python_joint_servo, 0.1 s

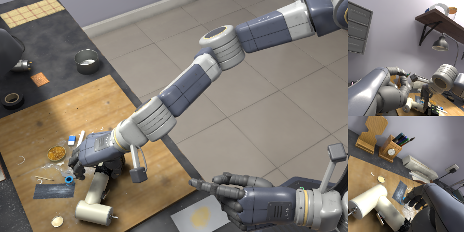R joints 35 61 -69 63 16 -71 55, 671 -317 78, 5 -14 -99, 87 -48 11, 59, tips 15 10 124, 21 83 125, 4 84 125, -12 85 122, -27 86 109. L joints -79 57 96 104 26 -70 -31, 514 -88 223, 20 -88 -44, -92 -1 -40, 0, tips 33 -78 94, 29 -110 121, 5 -41 64, -9 -38 59, -22 -37 55. Torso joints 525. Camera 776 155 802, -36 -55 -75, -84 55 1
right.servo_j([0.602, 1.061, -1.202, 1.106, 0.283, -1.245, 0.960])
right.gripper.move(0.059)
right.move_thumb(0.015, 0.010, 0.124)
right.move_index(0.021, 0.083, 0.125)
right.move_middle(0.004, 0.084, 0.125)
right.move_ring(-0.012, 0.085, 0.122)
right.move_little(-0.027, 0.086, 0.109)
left.servo_j([-1.385, 1.002, 1.680, 1.807, 0.449, -1.220, -0.542])
left.gripper.move(0.000)
left.move_thumb(0.033, -0.078, 0.094)
left.move_index(0.029, -0.110, 0.121)
left.move_middle(0.005, -0.041, 0.064)
left.move_ring(-0.009, -0.038, 0.059)
left.move_little(-0.022, -0.037, 0.055)
torso.move(0.525)

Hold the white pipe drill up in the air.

right.servo_j([0.600, 1.034, -1.221, 1.075, 0.262, -1.198, 0.979])
right.move_index(0.021, 0.084, 0.125)
left.servo_j([-1.385, 1.001, 1.681, 1.806, 0.450, -1.220, -0.542])
left.move_ring(-0.010, -0.038, 0.058)
left.move_little(-0.021, -0.037, 0.055)
